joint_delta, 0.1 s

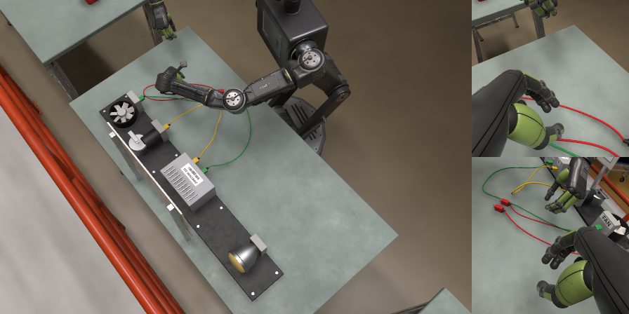R joints 39 58 -20 87 103 -97 -39, 424 -334 161, -28 15 -95, 45 90 0, 25, tips 15 27 124, 24 66 125, 6 67 125, -10 40 66, -21 39 60. L joints 75 -1 -75 48 106 -78 -30, 473 -107 115, -46 4 -89, -12 99 11, 23, tips 15 -28 124, 24 -65 126, 7 -66 126, -10 -40 66, -21 -39 59. Torso joints 440. Base. Camera 668 1031 1787, -14 -38 -91, -91 41 -3

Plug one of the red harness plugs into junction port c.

Rt500500500m500500500r500500500l500500500 L531496437484584496356501t500499500i500500500m500500500r500499500l500500500
